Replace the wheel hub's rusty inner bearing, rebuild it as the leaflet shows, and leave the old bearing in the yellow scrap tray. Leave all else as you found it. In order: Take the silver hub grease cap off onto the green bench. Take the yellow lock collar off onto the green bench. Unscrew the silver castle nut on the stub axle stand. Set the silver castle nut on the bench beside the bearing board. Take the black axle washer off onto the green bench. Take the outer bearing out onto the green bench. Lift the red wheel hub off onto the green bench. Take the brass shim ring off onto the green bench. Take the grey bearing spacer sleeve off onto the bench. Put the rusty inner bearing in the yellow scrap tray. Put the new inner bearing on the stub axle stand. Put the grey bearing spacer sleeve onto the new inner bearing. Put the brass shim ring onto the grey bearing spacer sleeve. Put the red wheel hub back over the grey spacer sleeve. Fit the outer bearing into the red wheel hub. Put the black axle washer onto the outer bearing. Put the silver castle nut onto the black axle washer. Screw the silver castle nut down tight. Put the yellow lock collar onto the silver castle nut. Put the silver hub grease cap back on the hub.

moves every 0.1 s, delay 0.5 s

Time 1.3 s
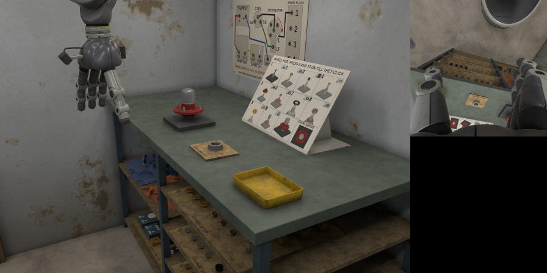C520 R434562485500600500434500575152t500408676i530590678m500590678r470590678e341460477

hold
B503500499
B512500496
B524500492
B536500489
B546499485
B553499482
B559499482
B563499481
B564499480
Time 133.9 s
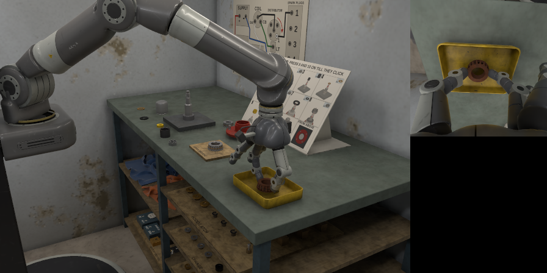C520 R538611476500600499453500588043t500465675i530625656m500531677r470619662e449502492

Rt500498500m500501500
Rt500497500m500502500r500499501
Rt500497500m500503500
Rt500492500m500509500r500502498
Rt500491500m500510500r500504496
Rt500494500r500505496
Rr500505496
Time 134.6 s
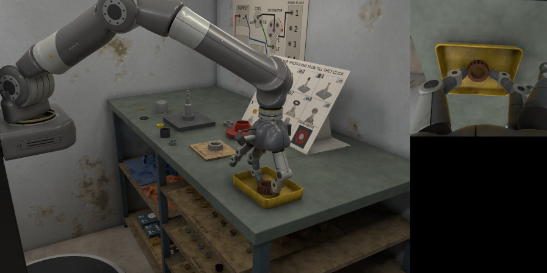C520 R538611476500600500453500588047t500462676i530625656m500533678r470619662e449502491

hold
R500493500r500504496
R500482500
R496473507
R491470520
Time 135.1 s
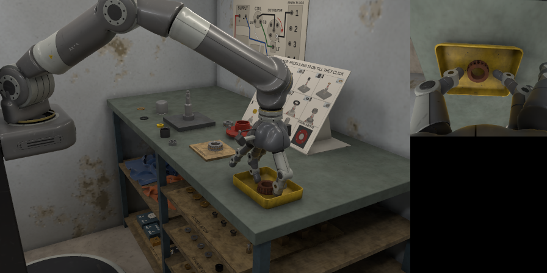C520 R538611476500600499453500588065t500454676i530625656m500543678r470620661e449502491

R485474533
R481483542
R479491547
R478495549
R478497549501500501500
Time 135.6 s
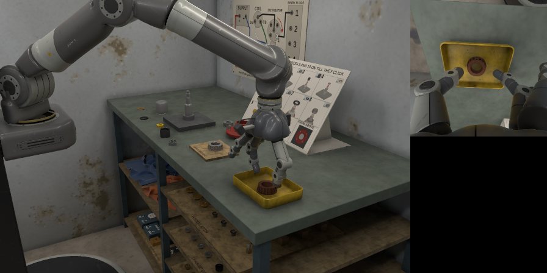C520 R537603478500600500453501588066t500454676i530625656m500543678r470624657e447498492

R478499549
R478500548
R478501549
R478503549
R478505548
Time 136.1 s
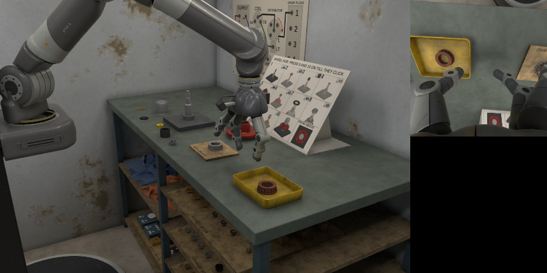C520 R526596502501600499453501588066t500454676i530625656m500544678r470624657e438484503

R479506547
R479508546500500500500
R483511538
R489513524
R494511512
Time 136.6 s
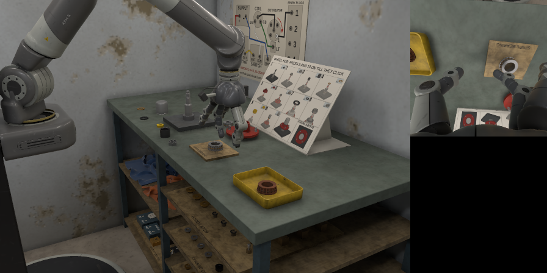C520 R513597531500600500453500588066t500454676i530625656m500544678r470624657e430476515

R498505504
R500501501
hold
hold
R500508499
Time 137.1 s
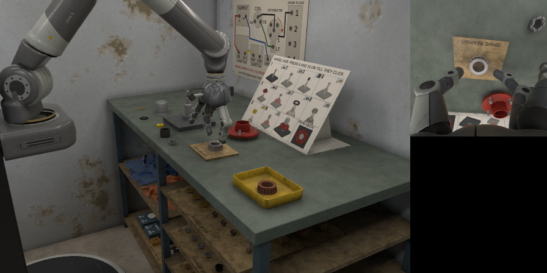C520 R505603548500600499453501588066t500454676i530625656m500544678r470624657e429476522

R500515498
R500516498
R500511499
hold
hold
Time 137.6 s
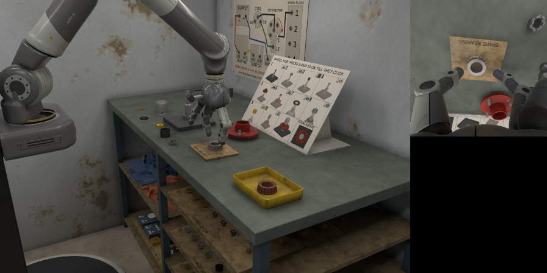C520 R505605549500600500453500588066t500454676i530625656m500544678r470624657e430476522

R500500499
hold
hold
hold
Rt500505500m500495500
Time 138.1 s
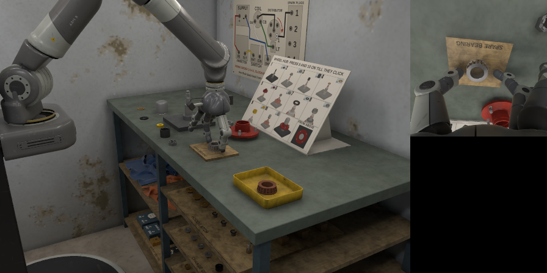C520 R505610548500600500453500588066t500454676i530625656m500544678r470624657e433478522

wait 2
Rt500505500m500495500
Rt500505500m500495500
Rt500505500
Rt500505500m500495500
Rt500499500m500496500
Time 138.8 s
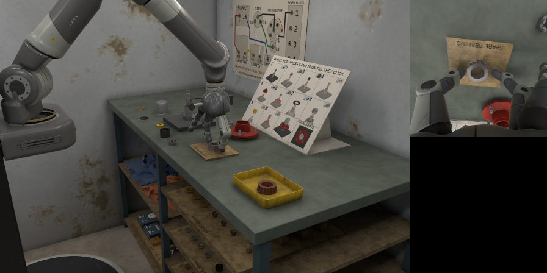C520 R505610548500600500453500588058t500458676i530625656m500539678r470624657e433478522

Rm500496500
Rt500504499i500499501m500495499
Rt500512498i500497503m500485496r500495505
R500500500t500519495i500494505m500475491r500493506
Rt500520494i500492506m500472490r500493506
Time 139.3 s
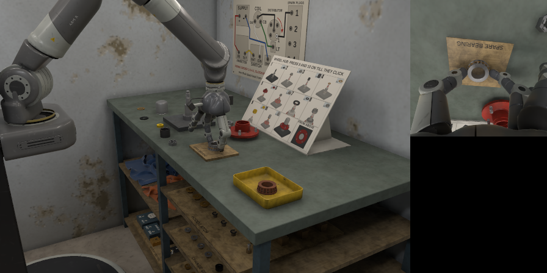C520 R505610548500600500453500588048t500462676i530625656m500533678r470624657e433478522

Rt500520494i500492506m500471490r500492506
R500494500i500492506r500492506
R499484501t500519495i500492505r500492506
R498472505i500492505r500492505
R496462512i500492505r500492505
R493459521i500493504r500493504
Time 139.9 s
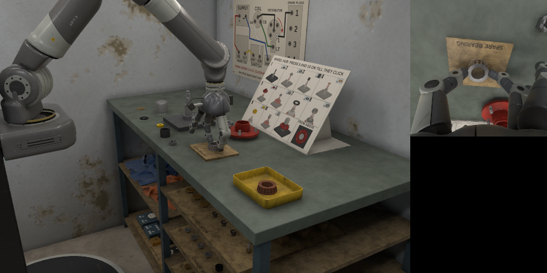C520 R505610548500600500453500588042t500465675i530617663m500531677r470617664e433478522

R490462529i500493504r500493504
R488467535i500493504
R486471538
R485474541i500495503r500497501
R485478543i500495502
